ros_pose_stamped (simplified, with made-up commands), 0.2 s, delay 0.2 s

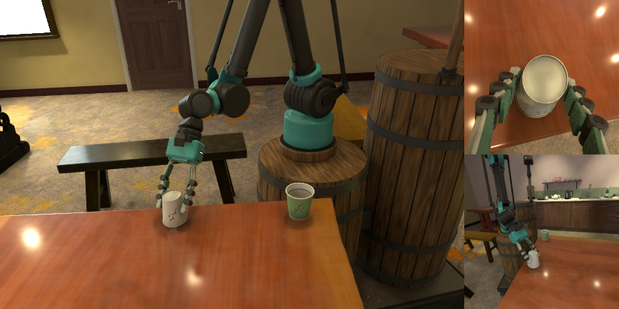R 689 263 56, 36 55 -75, 85 -52 2, 53. Camera 665 984 560, -16 -87 -47, -98 21 -5
pose: {position: {x: 0.6892, y: 0.2634, z: 0.0557}, orientation: {x: -0.815, y: -0.460, z: -0.312, w: 0.163}}
gripper: {position: 0.0525}

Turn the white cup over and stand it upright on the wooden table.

pose: {position: {x: 0.6923, y: 0.2712, z: 0.0718}, orientation: {x: -0.798, y: -0.547, z: -0.242, w: 0.071}}
gripper: {position: 0.0520}
